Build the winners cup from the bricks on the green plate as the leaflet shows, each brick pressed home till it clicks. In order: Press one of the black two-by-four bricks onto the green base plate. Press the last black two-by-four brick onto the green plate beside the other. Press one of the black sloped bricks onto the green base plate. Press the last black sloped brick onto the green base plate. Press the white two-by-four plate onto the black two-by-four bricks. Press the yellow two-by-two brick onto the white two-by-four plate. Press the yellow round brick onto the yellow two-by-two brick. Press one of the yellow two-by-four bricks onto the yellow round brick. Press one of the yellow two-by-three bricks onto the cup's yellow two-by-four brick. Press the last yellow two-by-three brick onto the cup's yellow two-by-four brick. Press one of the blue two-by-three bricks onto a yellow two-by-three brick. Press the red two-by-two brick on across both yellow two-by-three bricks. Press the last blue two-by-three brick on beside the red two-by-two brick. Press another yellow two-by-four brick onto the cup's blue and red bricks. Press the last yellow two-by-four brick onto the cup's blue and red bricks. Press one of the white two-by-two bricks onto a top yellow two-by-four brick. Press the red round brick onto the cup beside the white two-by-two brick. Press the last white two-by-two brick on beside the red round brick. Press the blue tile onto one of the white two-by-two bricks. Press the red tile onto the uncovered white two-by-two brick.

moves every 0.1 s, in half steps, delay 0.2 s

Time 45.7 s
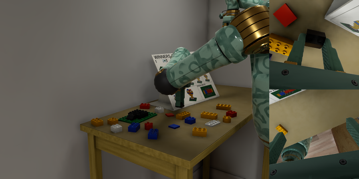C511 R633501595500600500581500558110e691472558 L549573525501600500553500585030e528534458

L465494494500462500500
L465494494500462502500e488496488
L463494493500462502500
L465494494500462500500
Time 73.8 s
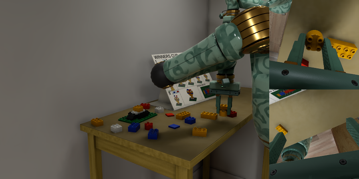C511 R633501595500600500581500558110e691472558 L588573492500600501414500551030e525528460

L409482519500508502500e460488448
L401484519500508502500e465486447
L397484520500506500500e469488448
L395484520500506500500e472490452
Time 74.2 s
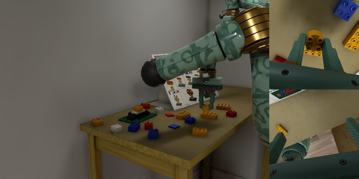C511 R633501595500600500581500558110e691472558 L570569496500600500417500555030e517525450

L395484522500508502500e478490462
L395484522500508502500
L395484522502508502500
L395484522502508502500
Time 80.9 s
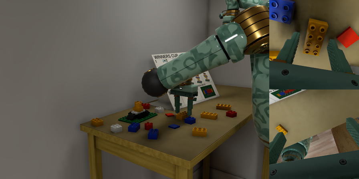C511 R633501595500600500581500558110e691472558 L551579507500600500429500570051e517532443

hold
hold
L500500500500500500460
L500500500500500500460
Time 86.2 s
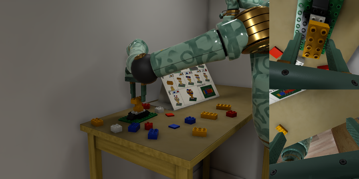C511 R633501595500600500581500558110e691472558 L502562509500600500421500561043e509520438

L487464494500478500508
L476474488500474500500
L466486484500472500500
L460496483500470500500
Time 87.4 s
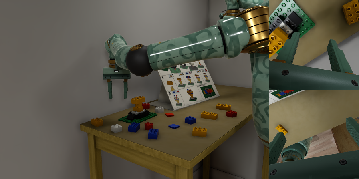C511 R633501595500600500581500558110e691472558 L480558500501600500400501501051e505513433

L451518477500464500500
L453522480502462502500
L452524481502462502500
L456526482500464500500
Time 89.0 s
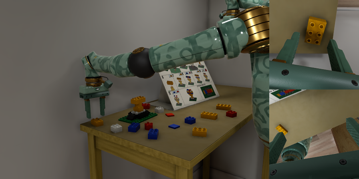C511 R633501595500600500581500558110e691472558 L458575490500600500420500440051e507515437

L500522498
L500512500
hold
hold
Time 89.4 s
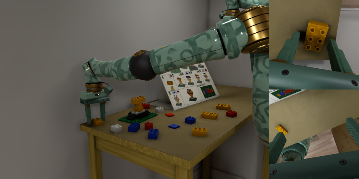C511 R633501595500600500581500558110e691472558 L458580490500600500420500440051e508517438

L500498498500498500460
L500498498500498500460
L500498498500500500460
L500500500500500500490
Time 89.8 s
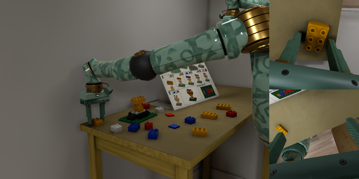C511 R633501595500600500581500558110e691472558 L458580490500600500421500439032e508517439

L500498500502502500490
L502484500502506500490
L504470499500510500500
L512464502500518500500
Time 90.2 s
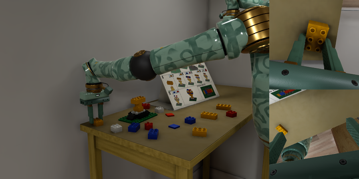C511 R633501595500600500581500558110e691472558 L458580490500600501420501440030e508518439

L519462505500526500500
L527464509500530500500
L534464512500532500500
L540466513498536500500
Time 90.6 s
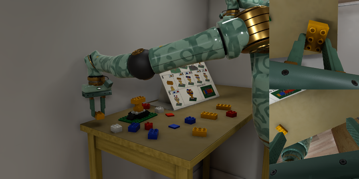C511 R633501595500600500581500558110e691472558 L461572492500600501412500453030e507516435

L542466514498536500500
L542468514500536498500
L544470514500536498500
L544472514500536500500
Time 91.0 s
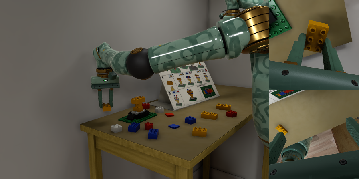C511 R633501595500600500581500558110e691472558 L470565495499600500402499478030e505515432

L544472516500536500500
L544472516500536498500
L546472516500538498500
L544472514498536500500
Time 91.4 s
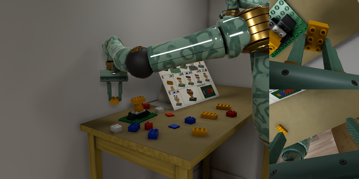C511 R633501595500600500581500558110e691472558 L479558498500600501400499506030e505514431

L544470514498536500500
L546472516500536500500
L546476516500536500500
L544482516500532498500
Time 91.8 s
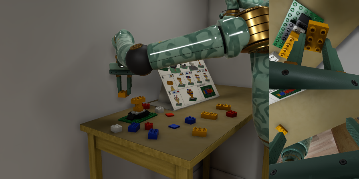C511 R633501595500600500581500558110e691472558 L489552502500600500406500534030e505513433

L538492513500528498500
L529508509500526500500
L519520505500522500500
L510520502
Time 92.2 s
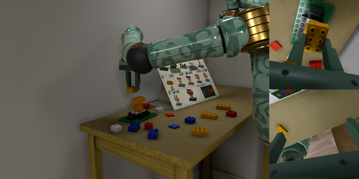C511 R633501595500600500581500558110e691472558 L498550505500600500417500555030e505512435

L504514501
L500508500500500500500
hold
hold
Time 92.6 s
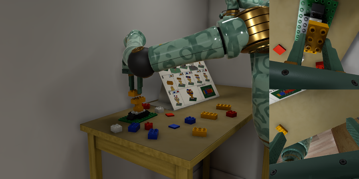C511 R633501595500600500581500558110e691472558 L500554506500600500421500561030e506515436

hold
L500502498
L500506498500500502500
L500510500
L502512500
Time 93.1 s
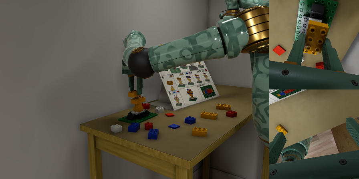C511 R633501595500600500581500558110e691472558 L500554506500600500421500561030e506515436

L502510500
L502506498
L500506498
L500510500
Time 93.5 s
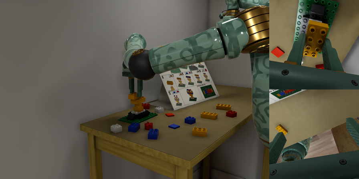C511 R633501595500600500581500558110e691472558 L500557506499600500421500561030e507516436

L500512500498500500500
L500516500
L500520500498500498500
L502522500
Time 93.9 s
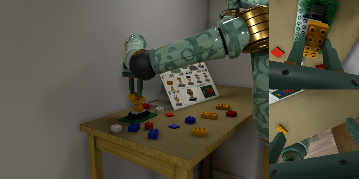C511 R634501595500600500581500558110e691472558 L500557506499600500421500561030e507517436

hold
hold
hold
L500510500
L500502498500500500513
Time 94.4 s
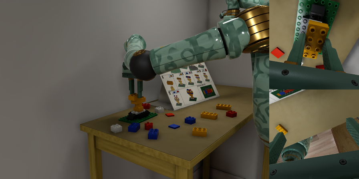C511 R634501594500600500581500558110e691472558 L500558506500600500421500561030e507517436

L500500498
hold
hold
L502494500
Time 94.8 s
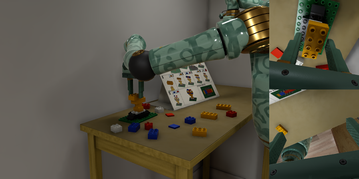C511 R633501595500600500581500558110e691472558 L500558506500600500421500561043e507517436

L500482500
L500468498
L507464493
L514466490
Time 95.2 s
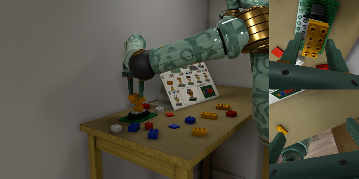C511 R633501595500600500581500558110e691472558 L500556506500600500421500561043e507516436

L525468484
L536468478
L548472470
L559472464
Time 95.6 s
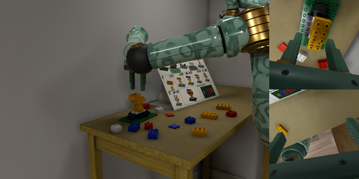C511 R633501595500600500581500558110e691472558 L503549504500600500421500561043e505511434

L571470456e490480474
L582468449
L587466446
L584466448
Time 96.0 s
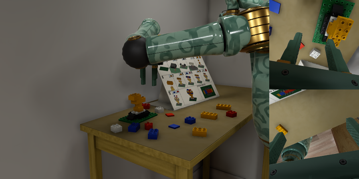C511 R633501595500600500581500558110e691472558 L515543497499600500421499561043e502506428

L577468453
L568474457
L555480465
L541484475
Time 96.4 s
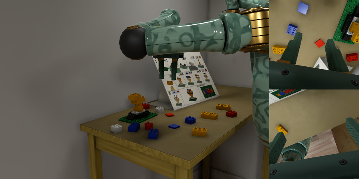C511 R633501595500600500581500558110e691472558 L533535486499600501421499561043e501499424

L527488484
L518492491
L509496495
hold
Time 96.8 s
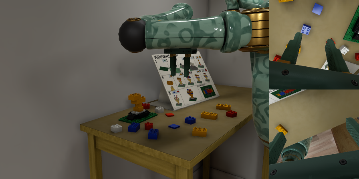C511 R633501595500600500581500558110e691472558 L542532480499600500421499561043e501494424

L500500498
hold
R500498498 L500498498
R502486498e500488498 L500488498e501470494
R503468496e499472494 L502470498e504434487
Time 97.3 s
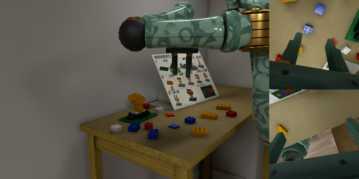C511 R633501595500600500581500558110e691472558 L543532480500600500421500561043e501494424

R503454496e498458489 L502454498e509416483
R503450496e496452489 L501450496e511416484
R500456498e494454491 L500456498e511428486
R498468502e495460493 L500466502e510440490
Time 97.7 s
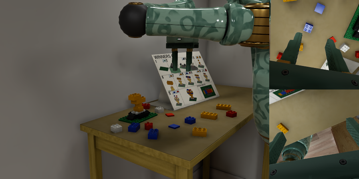C511 R634495594500600500582500558110e690466557 L544526480500600500421500561043e502482422

R497482504e497472495 L500480502e507454493
Le505476497
L498500500
hold
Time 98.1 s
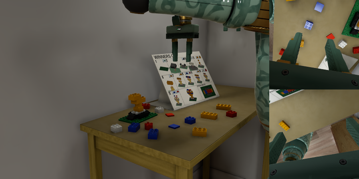C511 R634488595500600500581500558110e689458555 L544518480500600500421500561043e504468420

hold
hold
L506514491500510500500
L509532483500522500500
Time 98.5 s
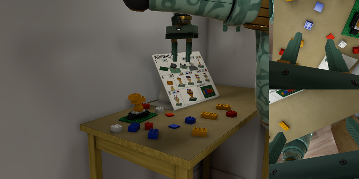C511 R633488595500600500581500558110e689458555 L543518480500600500421500561043e504468419

L510546479500532500500
L512552476500536500508
L515554474500536500500
L515554474500538500500
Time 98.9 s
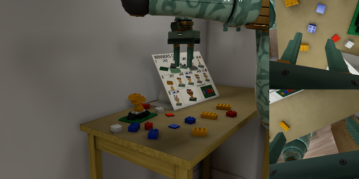C511 R633488595500600500581500558110e689458555 L545525477500600500431500572043e503472418

L513556474500538500500
L513554474500538500500
L515556472500538498500
L515556472500538498500
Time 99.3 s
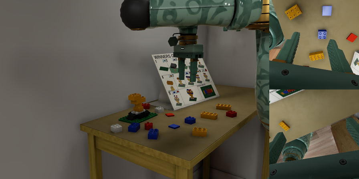C511 R634488595500600500581500558110e689457555 L548537472500600500454500589051e503482415

L513554474502536500500
L513554474502536500500
L515554474500538500500
L514554476500538500500
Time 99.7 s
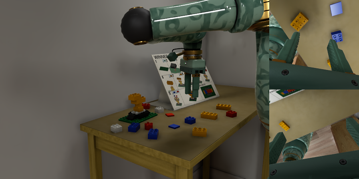C511 R633488595500600500581500558110e689457555 L550550466500600500481500598051e503491411

L512556476500538500500
L512554476500536500500
L510550479500532500500
L507544485502528500500
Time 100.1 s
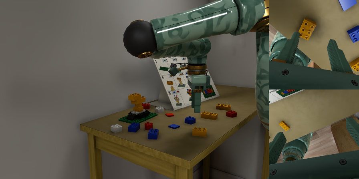C511 R634488595500600500581500558110e689457555 L553562461500600500510500599051e505499408

R500500500 L503530492502518500500
L503518496500508500500
hold
L500502500
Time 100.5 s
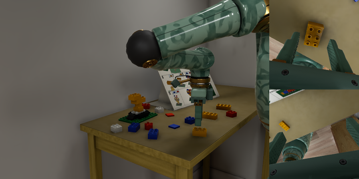C511 R633488595500600500581500558110e689458555 L555572458500600500531500595051e507504405

hold
hold
L498508500
L496518501502500498500
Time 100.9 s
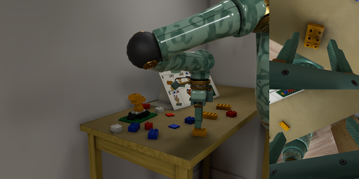C511 R633488595500600500581500558110e689458555 L555573457500600500532500595051e507505405

L498526500
L498528500500498500500
L500522500
L500514500
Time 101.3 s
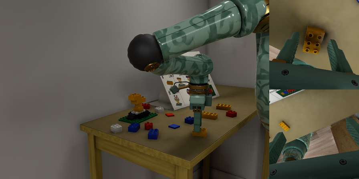C511 R633488595500600500581500558110e689458555 L554578458500600501531499595051e507506404

hold
hold
hold
L500498500500500500460
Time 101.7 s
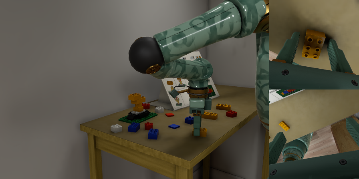C511 R633488595500600500581500558110e689458555 L554580458500600500531499595051e508508405

L500500500500500500460
L500500498500500500460
L502500498500500500490
L500492500500498500490
L498478502500496500490
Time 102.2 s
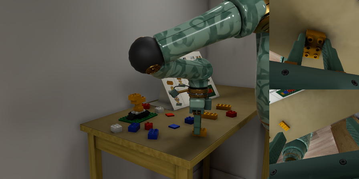C511 R633488595500600500581500558110e689458555 L554580458500600501531499595030e508508404

L490468510500490500500
L477464526500480500500
L464464540500474500500
L454464553500468500500
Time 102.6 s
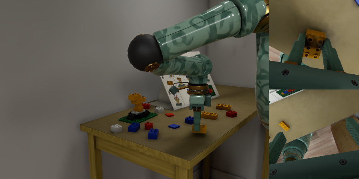C511 R633488595500600500581500558110e689458555 L553576459500600501527499596030e507506405

L449464560500464500500
L447464562500462500500
L447464560500462502500
L447464560500464502500
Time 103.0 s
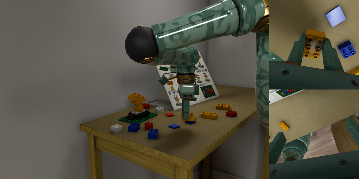C511 R633488595500600500581500558110e689458555 L544568469501600501504499600030e505501409

L447464562500464500500
L447464562500462500500
L447464560502462500500
L447464560502464502500
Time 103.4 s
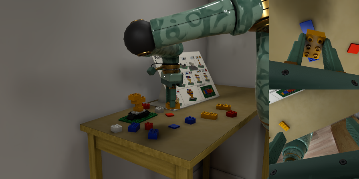C511 R633488595500600500581500558110e689458555 L532560483501600500475500597030e505496416

L447462560500464502500
L447462560500464500500
L449466560502464500500
L452472554502468502500
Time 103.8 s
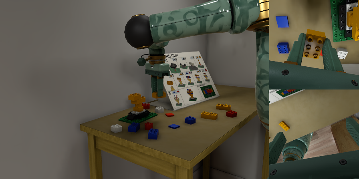C511 R633488595500600500581500558110e689458555 L520553496500600500449500586030e505492426

L459480548500472502500
L464488540500476502500
L472502530502482502500
L482516519502484500500
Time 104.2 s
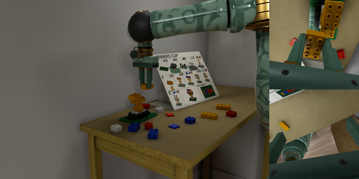C511 R633488595500600500581500558110e689458555 L510546508501600500429500571030e508489436

L490524508502490500500
L497520504
L500512500
L502504498500500500500
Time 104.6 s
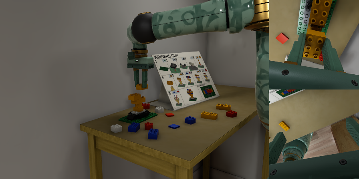C511 R633488595500600500581500558110e689458555 L505549513501600501421500562030e510490441

L502500498
hold
hold
L500504498500498502500
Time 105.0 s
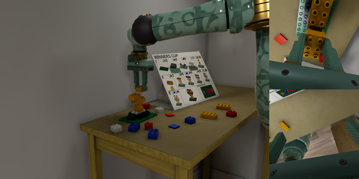C511 R633488595500600500581500558110e689458555 L505551513500600501421500562030e510491441

L501508496
L501512496500500502500
L498512498
L498512498
L499510496
